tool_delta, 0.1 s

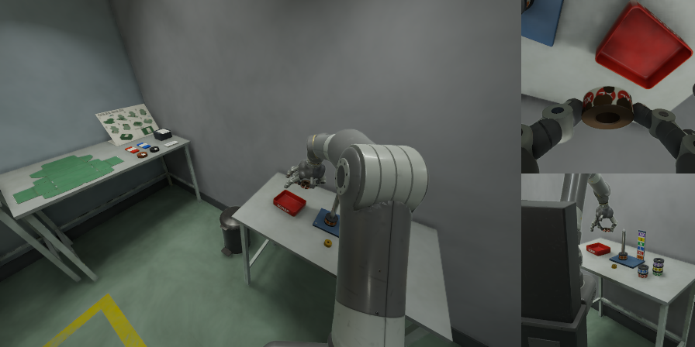R 227 556 708, 4 92 39, -98 -4 20, 46, tips 0 -36 176, 30 95 176, 0 33 178, -30 94 176. Base. Camera 1543, 0 57 82, 100 0 0

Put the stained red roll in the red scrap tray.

R496533538498503497485t500514497i500500500m500480495r500500500
